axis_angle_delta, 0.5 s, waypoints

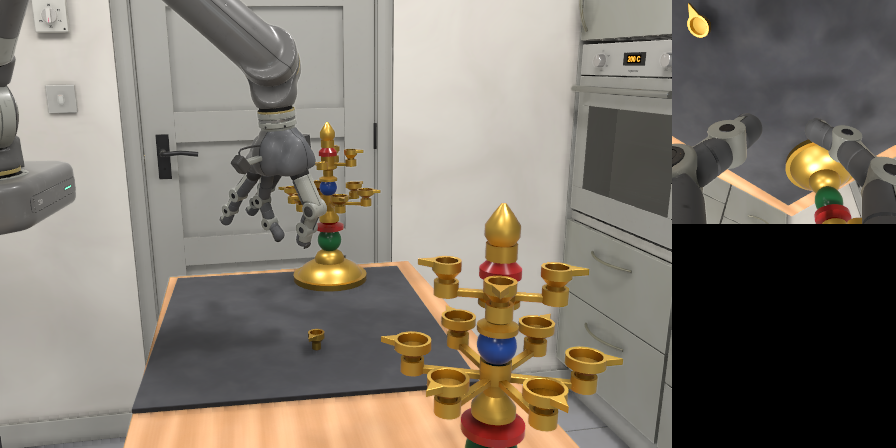R 582 -64 168, 7 8 -99, -73 68 0, 36, tips 0 -31 176, 30 125 157, 0 28 178, -30 124 158. Base. Camera 616 -1077 438, 4 97 -25, 100 -5 -2

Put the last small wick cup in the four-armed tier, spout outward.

position: 3.8 -11.6 -9.3; rotation: -0.24 0.26 -0.93 17.1; gripper: 3.6; thumb: 0.0 0.0 -0.1; index: 0.0 0.0 0.0; middle: 0.0 0.0 -0.1; ring: 0.0 0.1 0.0
